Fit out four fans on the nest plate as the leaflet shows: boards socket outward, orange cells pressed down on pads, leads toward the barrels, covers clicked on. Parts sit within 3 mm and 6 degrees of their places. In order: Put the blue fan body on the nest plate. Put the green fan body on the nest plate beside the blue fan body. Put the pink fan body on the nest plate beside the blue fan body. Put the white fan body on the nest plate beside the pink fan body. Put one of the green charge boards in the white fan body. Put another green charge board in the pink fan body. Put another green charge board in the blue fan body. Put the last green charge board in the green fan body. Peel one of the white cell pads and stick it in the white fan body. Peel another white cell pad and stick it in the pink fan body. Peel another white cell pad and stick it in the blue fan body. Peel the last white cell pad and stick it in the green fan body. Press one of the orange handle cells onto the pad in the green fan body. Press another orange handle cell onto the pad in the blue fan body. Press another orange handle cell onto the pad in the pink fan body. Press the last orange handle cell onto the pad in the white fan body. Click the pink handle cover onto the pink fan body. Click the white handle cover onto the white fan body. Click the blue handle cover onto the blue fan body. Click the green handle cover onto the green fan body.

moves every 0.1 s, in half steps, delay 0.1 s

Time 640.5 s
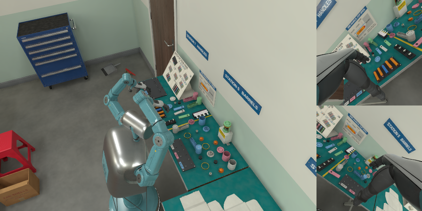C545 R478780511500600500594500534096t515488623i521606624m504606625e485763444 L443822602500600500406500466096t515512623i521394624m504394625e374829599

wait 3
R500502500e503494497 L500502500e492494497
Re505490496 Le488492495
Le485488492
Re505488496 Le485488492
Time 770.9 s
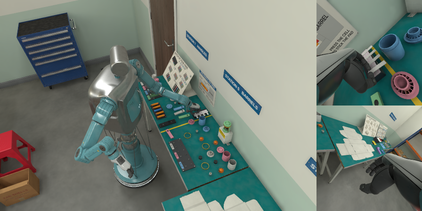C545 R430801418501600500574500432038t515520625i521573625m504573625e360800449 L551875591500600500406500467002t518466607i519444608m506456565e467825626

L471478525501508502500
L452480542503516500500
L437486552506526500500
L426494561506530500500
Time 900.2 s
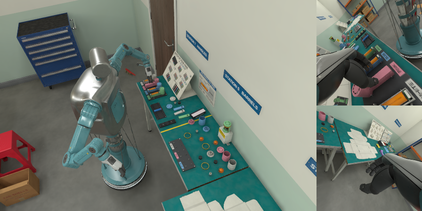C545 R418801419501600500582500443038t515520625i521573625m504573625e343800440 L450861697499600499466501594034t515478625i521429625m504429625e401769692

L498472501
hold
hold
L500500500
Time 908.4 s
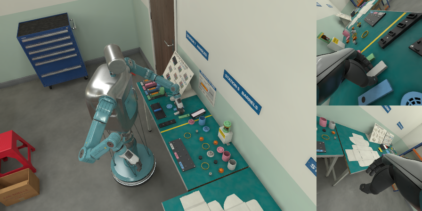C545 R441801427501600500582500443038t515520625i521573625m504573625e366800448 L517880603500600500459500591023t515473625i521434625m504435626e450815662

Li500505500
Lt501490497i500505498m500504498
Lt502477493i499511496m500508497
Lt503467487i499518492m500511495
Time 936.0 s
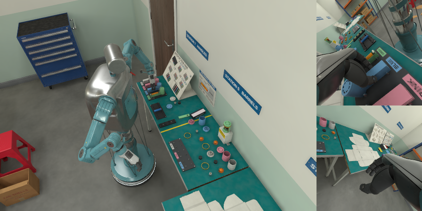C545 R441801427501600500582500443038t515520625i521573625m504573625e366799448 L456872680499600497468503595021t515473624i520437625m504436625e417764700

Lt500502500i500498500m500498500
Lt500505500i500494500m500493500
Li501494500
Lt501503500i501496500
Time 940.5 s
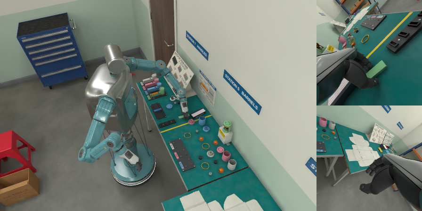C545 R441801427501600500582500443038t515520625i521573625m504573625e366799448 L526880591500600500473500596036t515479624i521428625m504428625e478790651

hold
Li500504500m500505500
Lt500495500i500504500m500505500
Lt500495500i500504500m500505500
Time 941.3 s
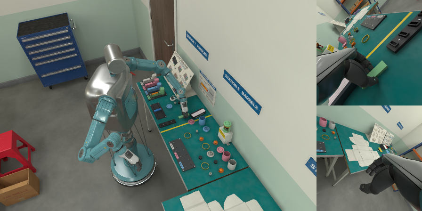C545 R441801427501600500582500443038t515520625i521573625m504573625e366799448 L527880591500600500473500596023t516476625i521437625m504439626e479789651

Li500505500m500499499
Lt500489498i500503499m500503499
Lt501477494i499509496m500508497
Lt503466488i499516493m501511496
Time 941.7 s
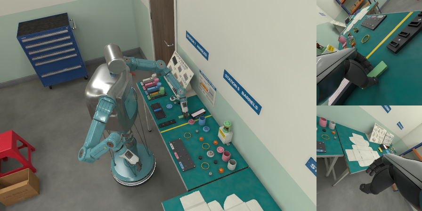C545 R441801427501600500582500443038t515520625i521573625m504573625e366799448 L527880591500600500473500596020t515475625i521439625m504440625e478789651

L499502498t503465487i499518492m501511495
L499490498
L497474500m500512495
L485454510502500499500
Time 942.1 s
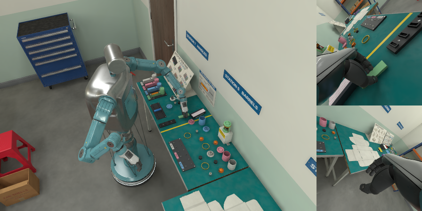C545 R441801427501600500582500443038t515520625i521573625m504573625e366799448 L526878591500600500473500596018t515473625i521440625m504440625e479787652

L469444522503498500500e505430543
L445452537505498503500e499420551
L426466549507498505500e487430556
L414480556505498503500e473450563
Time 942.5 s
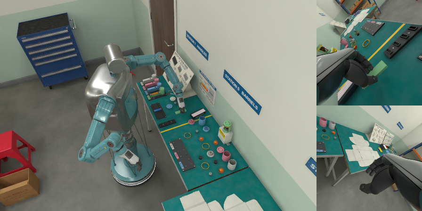C545 R441801427501600500582500443038t515520625i521573625m504573625e366799448 L518869596500600503472497596018t515473625i521439625m504440626e479776660

L412488557505498503500e460474567
L414494559505498503500e442498577
L416496562505498503500e426514580
L421498568505498503500e421512574
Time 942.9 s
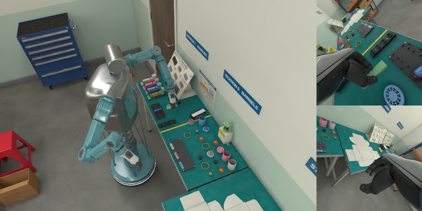C545 R441801427501600500582500443038t515520625i521573625m504573625e366800448 L497866611498600507470492595018t515473625i521439625m504440626e466770679

L425496573504498502500e423496564
L429498577504498502500e422488557
L435498580505498503500e415490552
L440498584505498503500
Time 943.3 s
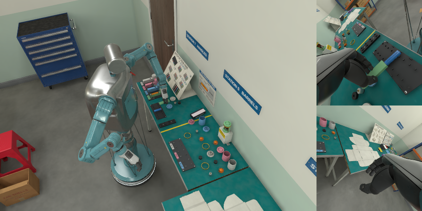C545 R441801427501600500582500443038t515520625i521573625m504573625e366799448 L482865627497599511468489594018t515473625i521439625m504440626e448769692

L444498588507498502500
L449498591507498502500
L452498592505498503500
L454502593505498503500
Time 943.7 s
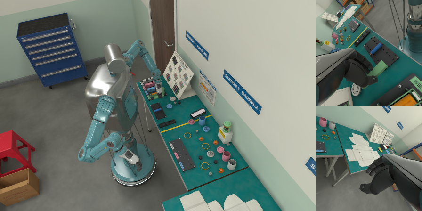C545 R441801427501600500582500443038t515520625i521573625m504573625e366799448 L470864646495599515467485593018t515473625i521439625m504440626e430764699

L457508588505498503500
L467516563504498502500
L482520537t503468488m501513494
L492514518
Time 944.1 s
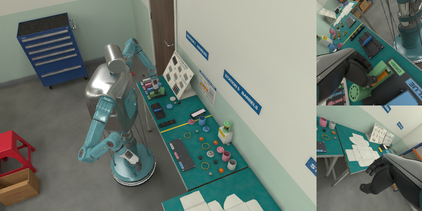C545 R441801427501600500582500443038t515520625i521573625m504573625e366799448 L463867660494598517466482592018t515473625i521439625m504440626e422761700

L498506507501500502500
hold
hold
L502500499502502499500
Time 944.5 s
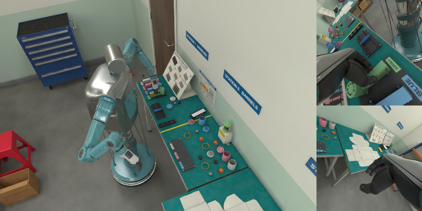C545 R441801427501600500582500443038t515520625i521573625m504573625e366799448 L462868661493598517466481592018t515473625i521440625m504440626e422761700

L503502495500508500500
L505502493499514498500
L506504495499512498500
L503508497
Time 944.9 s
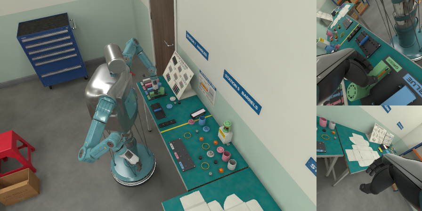C545 R441801427501600500582500443038t515520625i521573625m504573625e366799448 L463869660495598518473482594018t515473625i521440625m504440626e424762700

L499508498
L497506500
L498502504
L498502507
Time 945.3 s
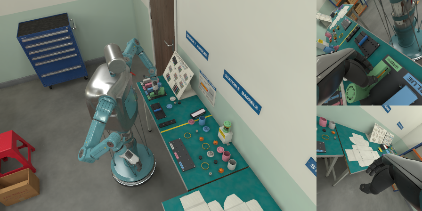C545 R441801427501600500582500443038t515520625i521573625m504573625e366799448 L463870660495598518473482595018t515473625i521440625m504440626e425762700

L497502508493500498500
L495502507483500496500
L497502505478500493500
L500502506477500491500e498502501
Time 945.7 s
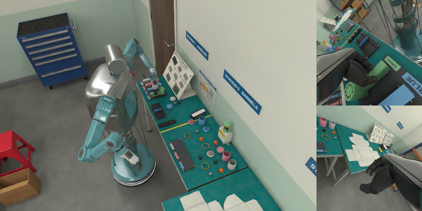C545 R441801427501600500582500443038t515520625i521573625m504573625e366799448 L462870661498600508473492596018t516473625i521440625m504440626e423762700

L503504503482500492500m500514493
L503508500
hold
L500500500
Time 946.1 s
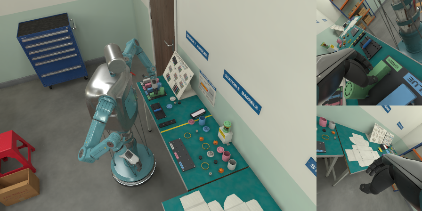C545 R441801427501600500582500443038t515520625i521573625m504573625e366799449 L463871661502600500472501596018t516473625i520440625m503441625e424763700

hold
L500500500
hold
hold
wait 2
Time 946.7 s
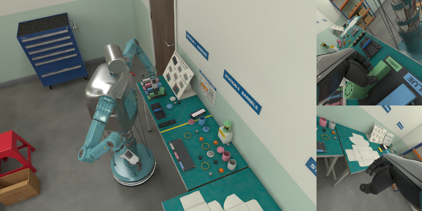C545 R441801427501600500582500443038t515520625i521573625m504573625e366799449 L463871661502600500473501596018t516473625i520440625m503441625e423763700

L500504500
L500506500
L501508502498500501500
L501512502
L500516503
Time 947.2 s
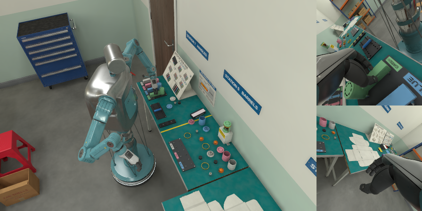C545 R441801427501600500582500443038t515520625i521573625m504573625e366799449 L463871661502600499472501596018t516474625i520440625m503441625e424763700

L500518503
L500520506t503466487m501510496
L500522506
L501500502
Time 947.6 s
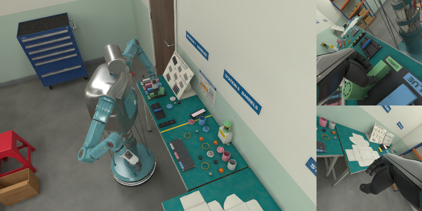C545 R441801427501600500582500443038t515520625i521573625m504573625e366799449 L463872661502600499473502596018t516474625i520441624m503442624e425764700

hold
L500500500
hold
hold
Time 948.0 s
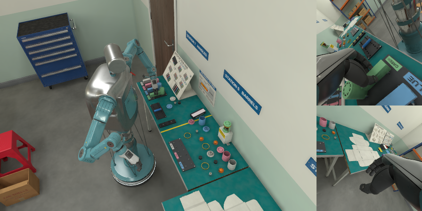C545 R441801427501600500582500443038t515520625i521573625m504573625e366799448 L463872661501600499473501596018t516474625i520440624m504441625e425763700

hold
Lt501481495i500510497m501506498
Lt500498500i500501500m500501500
Lt500501500i500499500m500499500
Lt500501500i500499500m500498500
Lt500501500i500498500m500498500
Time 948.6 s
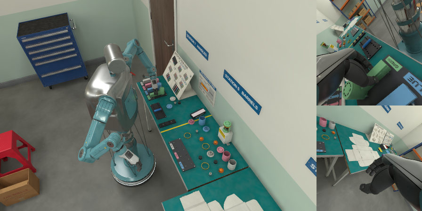C545 R441801427501600500582500443038t515520625i521573625m504573625e366799448 L463872661501600499473501596023t516476625i521438625m504439625e425763700

Lt500502500i500498500m500497500
Lt499506499i500491500m500490500
Lt499503499
Lt499500499i500494500
hold
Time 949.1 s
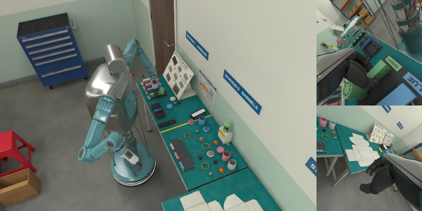C545 R441801427501600500582500443038t515520625i521573625m504573625e366799448 L463872661501600499473501596035t516480624i521430625m504430625e425763700

L500494500
L500482500
L500460500
L500432500
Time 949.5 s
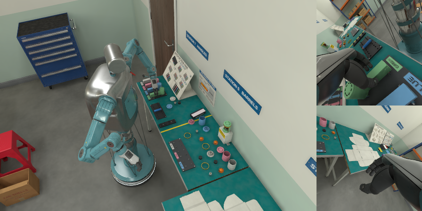C545 R441801427501600500582500443038t515520625i521573625m504573625e366799449 L463870661501600499473501596034t515478624i521429625m504429625e423763700

L498412501
L498402501
L500410500
L499436498
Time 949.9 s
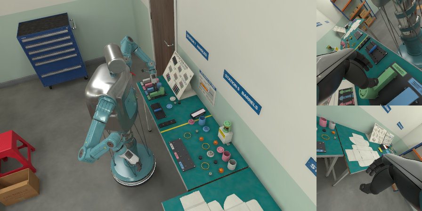C545 R441801427501600500582500443038t515520625i521573625m504573625e366799449 L463850662502600500473501596034t515478624i521429625m504429625e408753700

L500464497
L502484499
hold
hold
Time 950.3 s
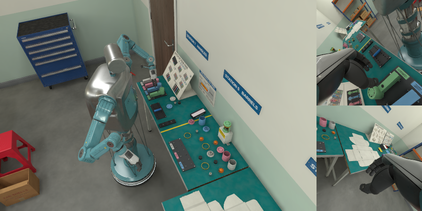C545 R441801427501600500582500443038t515520625i521573625m504573625e366799449 L463843661501600499473501596034t515478624i521429625m504429625e405752700

hold
hold
hold
hold
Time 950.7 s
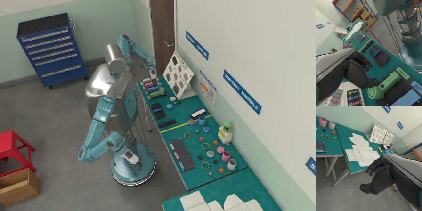C545 R441801427501600500582500443038t515520625i521573625m504573625e366799449 L463843661501600499473501596034t515478624i521429625m504429625e405752700

hold
hold
hold
hold
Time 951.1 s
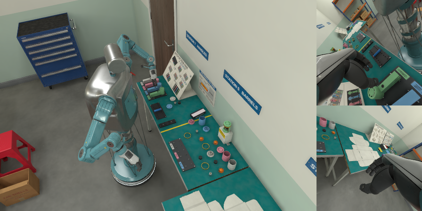C545 R441801427501600500582500443038t515520625i521573625m504573625e366799448 L463843661501600499473501596034t515478624i521429625m504429625e405752700

done
